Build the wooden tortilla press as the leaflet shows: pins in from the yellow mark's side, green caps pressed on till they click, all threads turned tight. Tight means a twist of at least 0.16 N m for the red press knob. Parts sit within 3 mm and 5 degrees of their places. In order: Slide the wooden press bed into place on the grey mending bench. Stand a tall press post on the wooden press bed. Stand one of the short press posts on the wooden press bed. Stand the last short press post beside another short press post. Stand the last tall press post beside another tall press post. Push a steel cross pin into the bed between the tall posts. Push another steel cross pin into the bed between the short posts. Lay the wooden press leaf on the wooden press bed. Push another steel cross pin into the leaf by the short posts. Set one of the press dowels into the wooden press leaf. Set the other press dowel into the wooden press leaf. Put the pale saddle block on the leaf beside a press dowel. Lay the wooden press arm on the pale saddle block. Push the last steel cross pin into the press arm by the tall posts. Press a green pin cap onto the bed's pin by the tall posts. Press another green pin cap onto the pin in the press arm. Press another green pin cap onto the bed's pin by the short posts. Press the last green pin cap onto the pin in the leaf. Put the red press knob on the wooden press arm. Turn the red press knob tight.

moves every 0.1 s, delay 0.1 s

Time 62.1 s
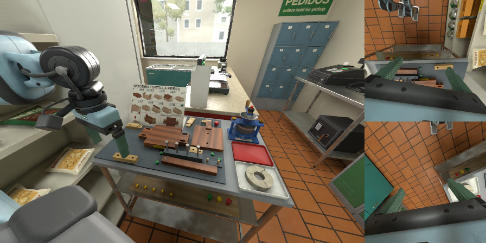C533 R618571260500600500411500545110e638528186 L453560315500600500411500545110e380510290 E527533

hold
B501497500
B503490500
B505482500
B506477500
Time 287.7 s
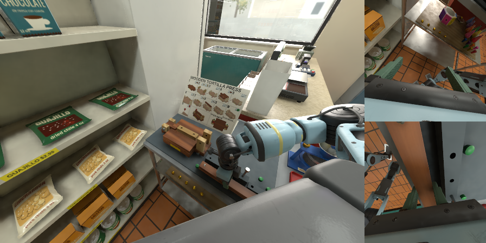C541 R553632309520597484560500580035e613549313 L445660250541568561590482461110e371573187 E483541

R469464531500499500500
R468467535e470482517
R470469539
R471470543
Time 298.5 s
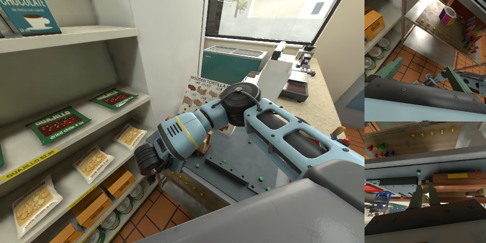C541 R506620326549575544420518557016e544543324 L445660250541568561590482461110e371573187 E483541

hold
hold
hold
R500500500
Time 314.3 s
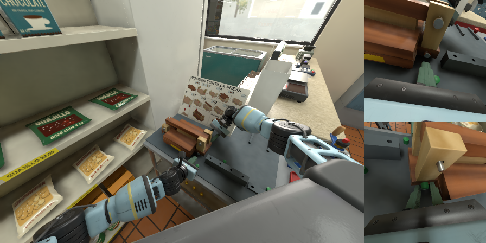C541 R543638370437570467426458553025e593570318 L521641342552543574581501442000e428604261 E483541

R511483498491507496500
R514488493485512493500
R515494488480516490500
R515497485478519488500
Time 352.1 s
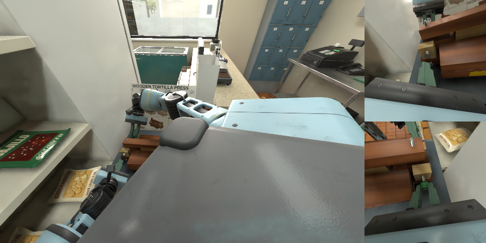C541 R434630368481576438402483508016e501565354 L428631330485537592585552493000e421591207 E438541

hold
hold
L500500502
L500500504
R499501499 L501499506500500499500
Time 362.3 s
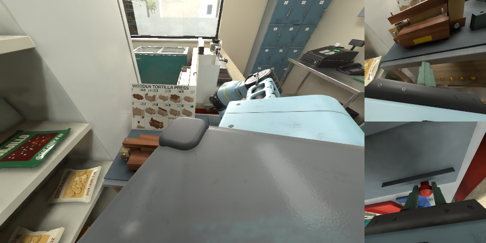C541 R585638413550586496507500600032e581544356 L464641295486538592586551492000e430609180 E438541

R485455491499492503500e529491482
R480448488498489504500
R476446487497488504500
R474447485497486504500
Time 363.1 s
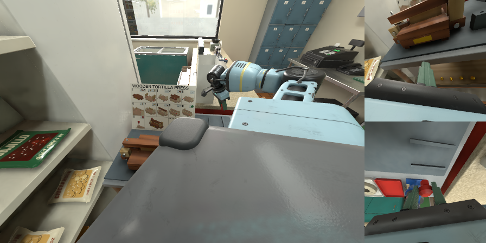C541 R562598401535593510464504593032e599539342 L463641295486538592586551492000e430609181 E438541

R446486471497467508500e501502499
R443487472498467508500e498503503
R440492474499466508500e491503509
R437494475500465508500e486502513
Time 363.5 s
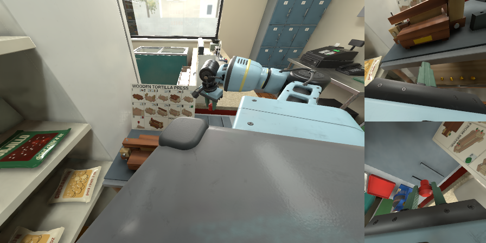C541 R538592389516597520424499565032e598540344 L463641295486538592586551492000e430609181 E438541

R437496476501465507500e483503516
R438497476502466506500e480504518
R438496477504466506500e477503519
R439498477504466505500
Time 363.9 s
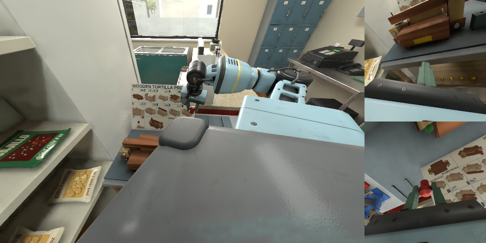C541 R511590378495597525402490518032e589541351 L463641295486538592586551492000e430609181 E438541

R439497476505466505500
R440499477506466504500
R440502479507467503500
R439506481508467503500
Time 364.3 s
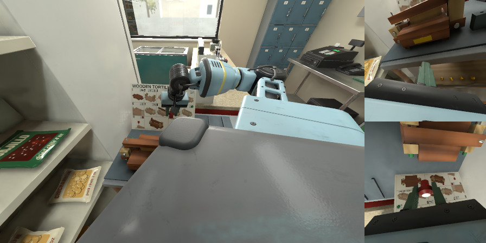C541 R484589368475593526408485465032e573542361 L463641295486538592586551492000e430609181 E438541

R439510482508467502500
R441511484509469502500
R441511482509471502500e452505510
R443511480509473501500
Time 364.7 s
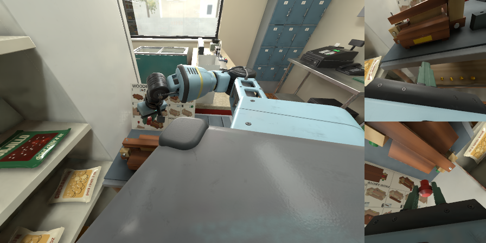C541 R458594360461589521436490424032e552545366 L463641295486538592586551492000e430609181 E438541

R448511479508476501500
R458512481506482501500
R474511488504489500500
R489509494502494500500
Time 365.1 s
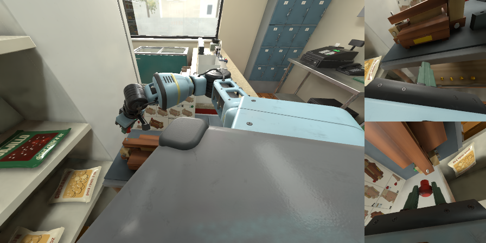C541 R437599351454587517464499407032e535548367 L464641295486538592586551492000e430609181 E438541

R497505499
hold
R500500500
hold
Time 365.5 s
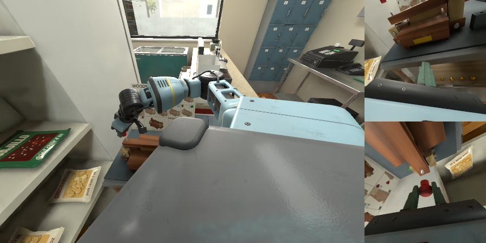C541 R435601350453587516467499406032e534549367 L463641295486538592586551492000e430609181 E438541

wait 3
R500502500
R500506500501500500500
R501511501
R502514500
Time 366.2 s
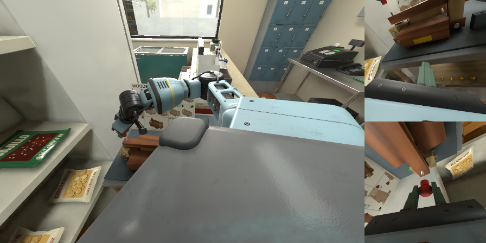C541 R435603350453587517467500406032e534550367 L463641295486538592586551492000e430609181 E438541

R502513500
R501511500
R500510500
R500509500
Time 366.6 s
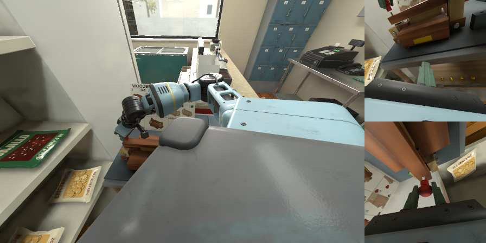C541 R436608350453587517467500406032e534552367 L463641295486538592586551492000e430609181 E438541

R500506500
R500504500
R500502500
hold
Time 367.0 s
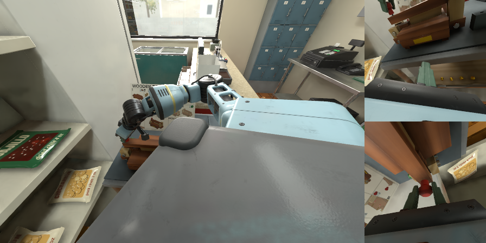C541 R435610350453587517467500406032e534552367 L463641295486538592586551492000e430609181 E438541

hold
R500501500500500500512
hold
hold
hold
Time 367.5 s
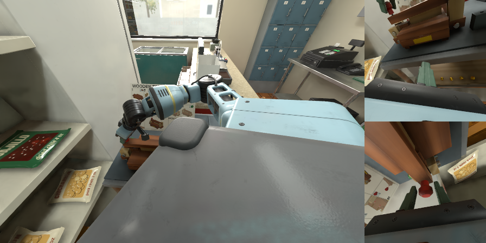C541 R436611350453587517467500406044e534552367 L464641295486538592586551492000e430609181 E438541

R500500500499500496500
R500500501496500489500
R500500501493501480500
R500499500490501471500
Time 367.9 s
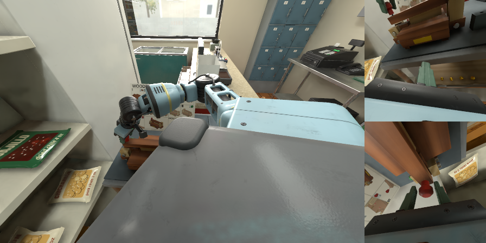C541 R436611350468594512466501406044e527551366 L463641295486538592586551492000e430609181 E438541

R500498499489502472500
R500497499492505480500e466493491
R501498499496506489460
R501499500498503495460
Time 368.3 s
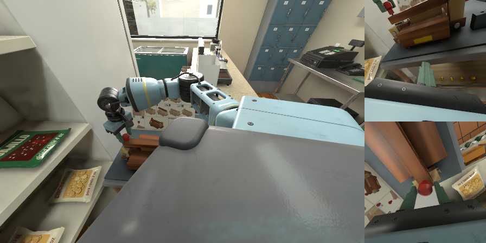C541 R436610350499600501461500408037e512548363 L463641295486538592586551492000e430609181 E438541

R500501500500501499463
hold
R500501500500505500500
R500501501500513500500
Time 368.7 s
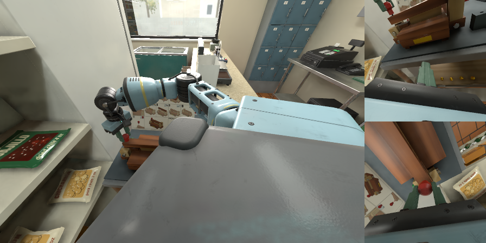C541 R436610350500600500457500410032e512549362 L463641295486538592586551492000e430609181 E438541

R500501501500525500500
R500501500500539500500
R500502500500548500500
R500502500500552500500
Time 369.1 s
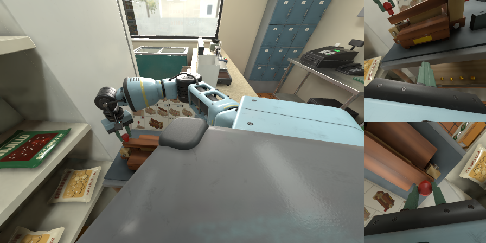C541 R436610350500600500417500444032e512549362 L463641295486538592586551492000e430609181 E438541

R500502500500555500500e500500500
R500502500500555500500
R500502500500555500500
R500502500500554501500
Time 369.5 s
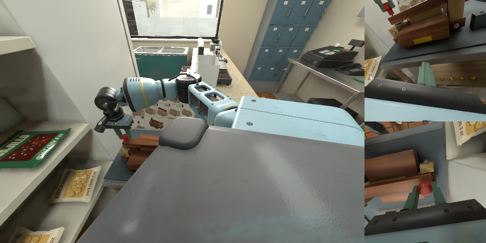C541 R436610350501600500403501523032e511550362 L463641295486538592586551492000e430609181 E438541

R500502500500555501500
R499502500500555501500
R499502500500555500500e500500500
R499502500500554501500
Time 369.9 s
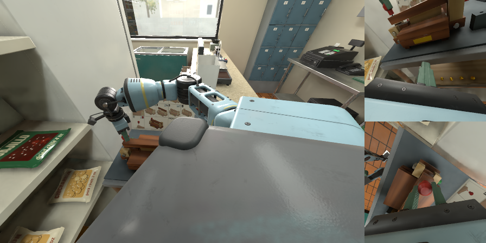C541 R436610350501600500452500588032e511550362 L463641295486538592586551492000e430609181 E438541

R499502500500554501500
R499502500500555501500
R499502500500556501500
R499502500500555501500
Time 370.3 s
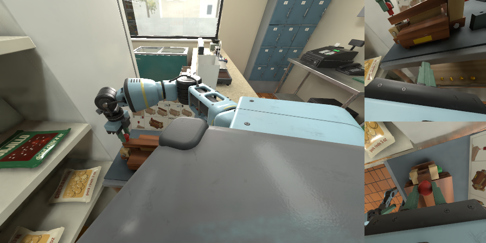C541 R436610350501600500533500594032e512551362 L463641295486538592586551492000e430609181 E438541

R499502500500554500500e500499500
R499502500500555500500
R499502500500555501500
R500502500500555501500
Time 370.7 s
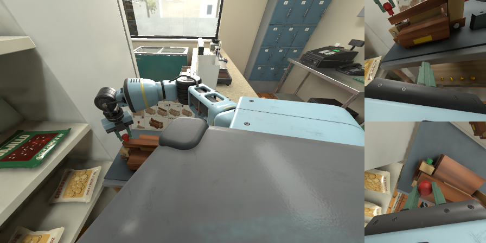C541 R436610350501600500592499540032e512552362 L463641295486538592586551492000e430609181 E438541

R500502500500555501500
R500502500500554501500
R500502500500553501500
R500503500500552501500e500500500
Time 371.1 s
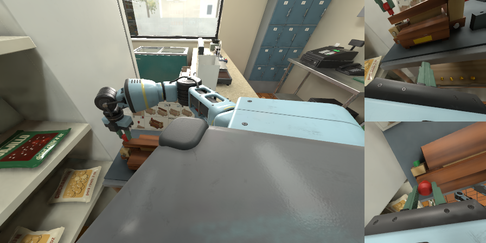C541 R436610350501600501592500460032e512553362 L463641295486538592586551492000e430609181 E438541

R500503500500544501500
R500503500500531501500
R500503501500518500500
R500502500500507500500
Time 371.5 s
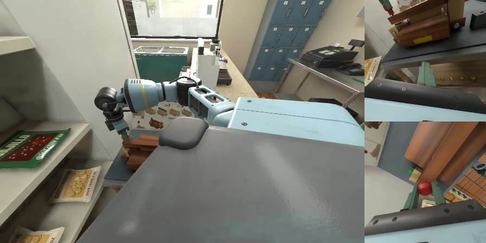C541 R435610350501600500561500421032e511553362 L463641295486538592586551492000e430609181 E438541

R500502500
R500502500500500501500
hold
hold
R500502500500500500510
